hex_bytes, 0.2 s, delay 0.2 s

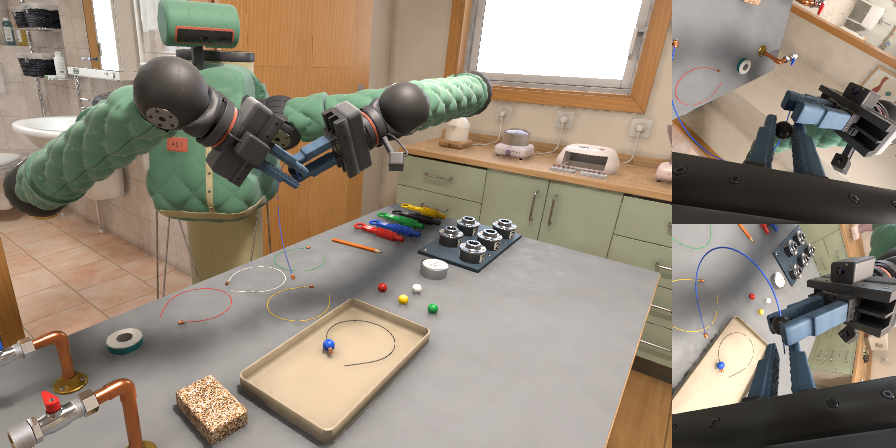R -56 172 662, 70 58 42, 56 -81 18, 13. L -55 170 691, -82 43 -37, -25 -86 -43, 19. Camera 459, 1 35 94, 100 -4 0

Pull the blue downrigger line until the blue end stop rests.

8027FB7F5800800800EFA800801802800800800FFF
